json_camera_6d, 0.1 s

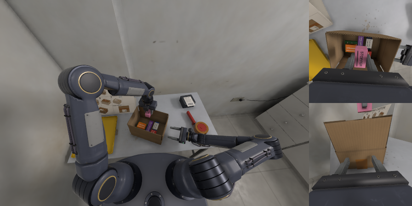R 125 229 805, -92 -12 36, 33 -75 58, 69. L -41 65 742, 0 61 79, 95 25 -20, 33. Base. Camera 867, 0 -61 -79
{"right": {"position": [0.125, 0.229, 0.805], "rotation": [-0.197, -0.654, -0.730, 0.326, -0.746, 0.581], "gripper": 0.069}, "left": {"position": [-0.041, 0.065, 0.742], "rotation": [0.323, -0.750, 0.577, 0.947, 0.254, -0.199], "gripper": 0.033}, "base": [0.000, 0.000, 0.000]}

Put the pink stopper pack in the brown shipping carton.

{"right": {"position": [0.125, 0.229, 0.806], "rotation": [-0.198, -0.654, -0.730, 0.326, -0.746, 0.581], "gripper": 0.069}, "left": {"position": [-0.041, 0.097, 0.785], "rotation": [0.323, -0.748, 0.580, 0.947, 0.254, -0.199], "gripper": 0.029}, "base": [0.000, 0.000, 0.000]}
